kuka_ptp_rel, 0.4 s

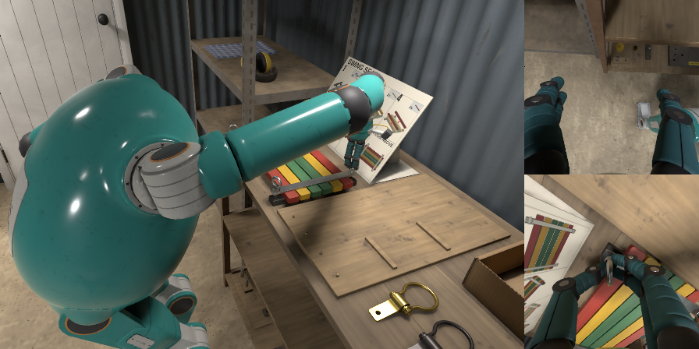R joints 127 28 -102 54 -63 79 10, 615 -9 897, 0 0 -100, -79 -61 0, 1, tips 0 -11 145, 12 7 146, -12 7 147. L joints -36 18 8 126 -149 37 -101, 163 372 583, 51 0 -86, 0 -100 0, 126, tips 0 75 145, 12 -74 147, -12 -74 147. Torso joints 399. Base. Camera 6 -721 1441, 34 76 -55, 92 -39 3

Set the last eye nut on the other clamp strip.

R: PTP_REL {A1 -0.71, A2 -0.32, A3 -0.15, A4 -0.25, A5 -0.30, A6 -0.60, A7 -0.09}
R: GRIP(0.0)
R: SET_thumb({thumb_x 0.0, thumb_y -5.0, thumb_z 3.0})
R: SET_index({index_x 0.0, index_y 4.1, index_z 1.4})
R: SET_middle({middle_x 0.0, middle_y 2.6, middle_z 0.1})
L: PTP_REL {A1 0.04, A2 0.01, A3 0.01, A4 -0.01, A5 0.00, A6 0.05, A7 0.02}
